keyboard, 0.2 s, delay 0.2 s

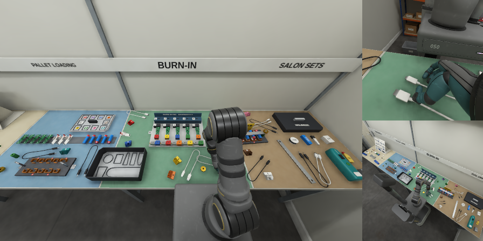R 234 688 263, 57 82 -1, -30 19 -93, 13, tips 14 21 90, 14 57 91, 5 37 62. Base. Head 0 48. Camera 699, 0 74 67, 100 0 0

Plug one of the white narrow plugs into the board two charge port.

> f1 w1
